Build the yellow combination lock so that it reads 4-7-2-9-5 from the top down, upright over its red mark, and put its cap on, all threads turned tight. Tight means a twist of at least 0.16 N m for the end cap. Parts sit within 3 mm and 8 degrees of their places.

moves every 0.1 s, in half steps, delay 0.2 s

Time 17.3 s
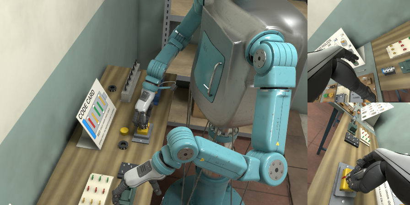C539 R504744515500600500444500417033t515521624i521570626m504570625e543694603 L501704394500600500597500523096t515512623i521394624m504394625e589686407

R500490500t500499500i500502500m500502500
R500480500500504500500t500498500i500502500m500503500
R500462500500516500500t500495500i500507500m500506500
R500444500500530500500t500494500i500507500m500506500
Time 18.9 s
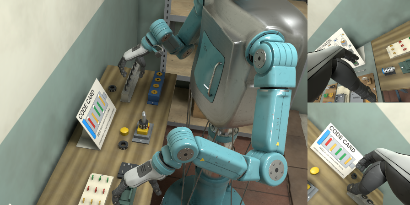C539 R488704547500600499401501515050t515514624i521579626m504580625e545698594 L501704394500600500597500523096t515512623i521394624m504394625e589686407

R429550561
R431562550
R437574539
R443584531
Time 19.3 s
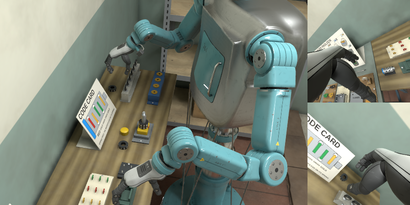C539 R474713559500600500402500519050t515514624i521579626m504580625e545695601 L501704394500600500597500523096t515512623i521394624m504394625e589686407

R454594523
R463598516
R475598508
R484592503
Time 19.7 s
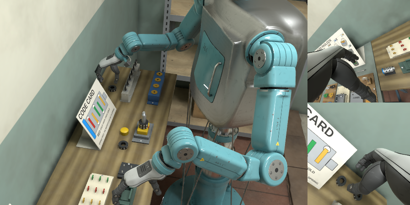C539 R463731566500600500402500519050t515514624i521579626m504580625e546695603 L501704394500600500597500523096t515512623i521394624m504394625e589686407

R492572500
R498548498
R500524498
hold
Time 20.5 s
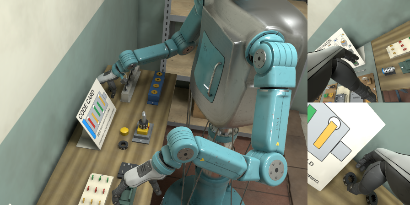C539 R460751566500600500402500518050t515514624i521579626m504580625e547697599 L501704394500600500597500523096t515512623i521394624m504394625e589686407

R502530500m500495500e497500497
R502530500t500505500i500494500m500495500
R500522500t500504500i500493500m500495500
R500512500t500504500i500493500m500495500
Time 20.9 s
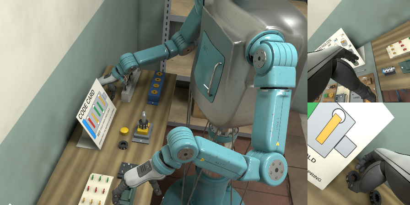C539 R460755566500600500402500518039t515520625i521574626m504575625e547697598 L501704394500600500597500523096t515512623i521394624m504394625e589686407

Rt500500499i500498500m500499500
Rt501507498i499496498m500499499
Rt501514498i499492498m500498499
R500502500t501518496i499489497m500496498
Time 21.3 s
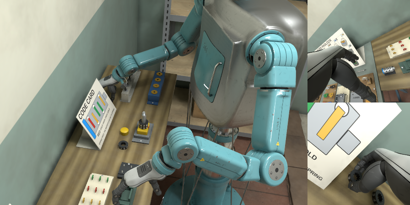C539 R460757566499600500402499518036t515520624i522570626m504571626e547697598 L501704394500600500597500523096t515512623i521394624m504394625e589686407

Rt501516497
R500498500i500488497m500494498
R500482500m500494499
R500462500
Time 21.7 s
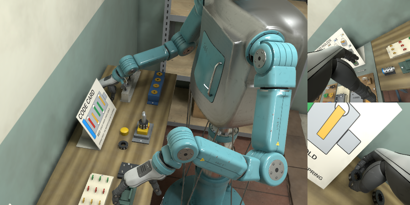C539 R460757566500600500402500518033t515523624i521570626m504571625e547697598 L501704394500600500597500523096t515512623i521394624m504394625e589686407

R504440499
R507426496
R513418495
R517416494
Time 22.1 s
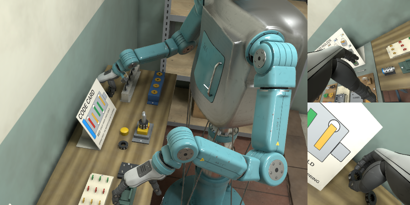C539 R461745566499600500402499518033t515522624i522569625m504571625e548696601 L501704394500600500597500523096t515512623i521394624m504394625e589686407

R525416490
R530420487e492492512
R537424482
R542428476
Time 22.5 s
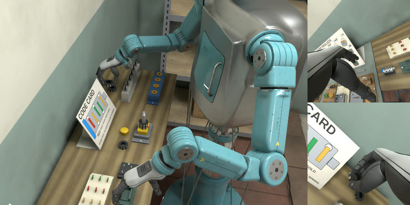C539 R465729564499600500402499518033t515522624i522569625m504571625e547695603 L501704394500600500597500523096t515512623i521394624m504394625e589686407

R550436468
R555446463500498498500
R559456454500484498500
R560466448502466498500
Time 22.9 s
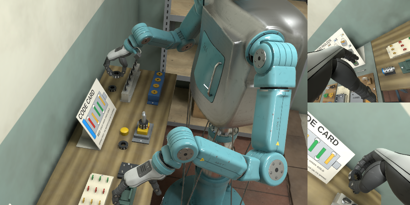C539 R475714559499600500402499518033t515522624i522569625m504571625e547695603 L501704394500600500597500523096t515512623i521394624m504394625e589686407

R561480443502450500500
R558490438500440500500
R555502433500436498500
R552510429500436498500
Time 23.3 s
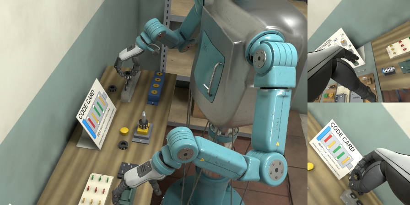C539 R488708547499600501401499489033t515522624i522569625m504571625e548695603 L501704394500600500597500523096t515512623i521394624m504394625e589686407

R546520428498434498500
R541528427498434498500
R533536427498436498500
R527542428498436500500
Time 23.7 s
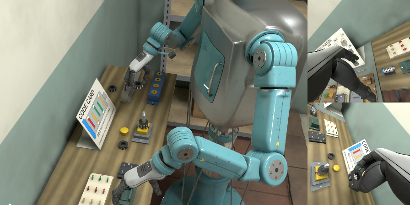C539 R499711532500600501417500444033t515522624i522569625m504571625e547694605 L501704394500600500597500523096t515512623i521394624m504394625e589686407

R519548438500434500500
R512548452500436500500
R506540470498446498500
R501530485498458498500
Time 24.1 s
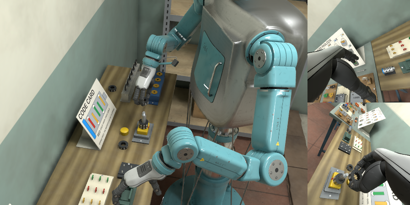C539 R505720518499600501453501412033t515522624i522569625m504571625e542693603 L501704394500600500597500523096t515512623i521394624m504394625e589686407

R499516494498478500500
R498506498500494500500
hold
hold
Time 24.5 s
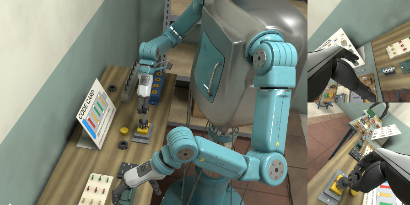C539 R505725515500600500477500403033t515522624i522569625m504571625e537691603 L501704394500600500597500523096t515512623i521394624m504394625e589686407

R500506500
R500514500500502500500
R500522500
R500526500
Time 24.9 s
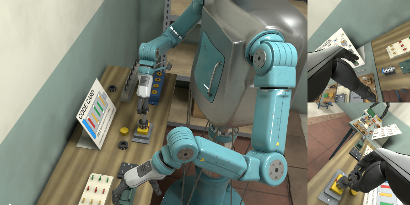C539 R505726515500600500477500403033t515522624i522569625m504571625e537691603 L501704394500600500597500523096t515512623i521394624m504394625e589686407

R500528498
R500530500
R500540500
R500550500
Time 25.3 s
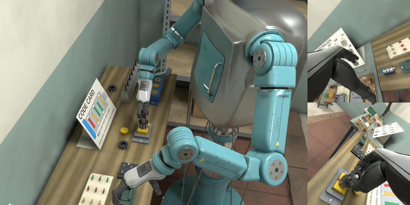C539 R505732515500600500476500403033t515522624i522569625m504571625e538692603 L501704394500600500597500523096t515512623i521394624m504394625e589686407

R500538500
R500520500
R500508500
hold
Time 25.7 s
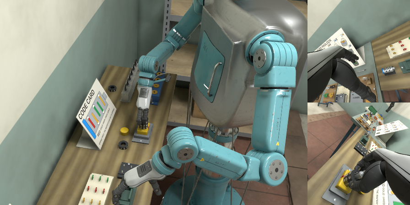C539 R505740515500600500476500403033t515522624i522569625m504571625e541693603 L501704394500600500597500523096t515512623i521394624m504394625e589686407

hold
R500500500t501508499i499495499m501497499
Rt500499500i500499500m500499500
R500498500i500501500m500501500
R500496500t500499500i500502500m500502500
R500490500t500499500i500502500m500503500
R500482500t500498500i500503500m500503500
R500468500t500494500i500508500m500506500
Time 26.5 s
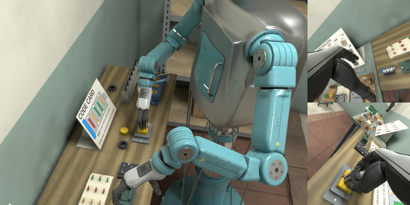C539 R505740515500600500476500403037t515520625i522571626m504572625e541693602 L501704394500600500597500523096t515512623i521394624m504394625e589686407

R496458501t500495500
R472472502m500504500
R445494500
R430518487500498500500
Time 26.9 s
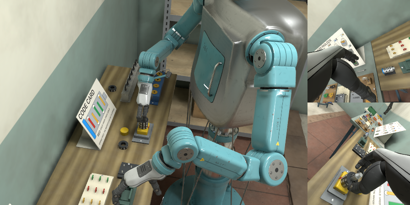C539 R505734515500600500476500403047t515515625i522578626m504578625e539692603 L501704394500600500597500523096t515512623i521394624m504394625e589686407

R426538471i499500500
R438546452
R454548439498498500500
R473548434
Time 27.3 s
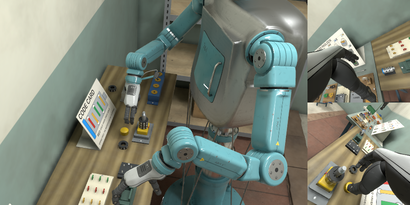C539 R491737512500600500477500403050t515514625i522579626m504579625e531691597 L501704394500600500597500523096t515512623i521394624m504394625e589686407

R490544437
R500536453500498502500
R502526471
R501514487
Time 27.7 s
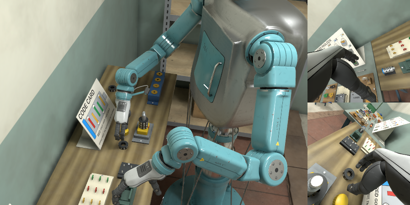C539 R484747499501600500478500402050t515514625i521579626m504579625e527692581 L501704394500600500597500523096t515512623i521394624m504394625e589686407

hold
hold
hold
R502516500t500503500i500497500m500497500
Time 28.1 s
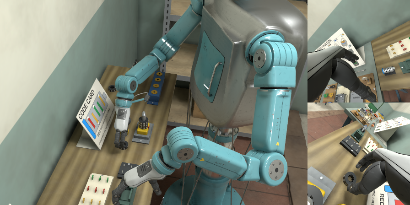C539 R484751495500600500479500402050t515514625i521579626m504579625e527693577 L501704394500600500597500523096t515512623i521394624m504394625e589686407

R502532500t500505500i500495500m500495500
R500532500t500505500i500495500m500495500
R500524502t500505500i500495500m500495500
R500512500t500505500i500494500m500495500
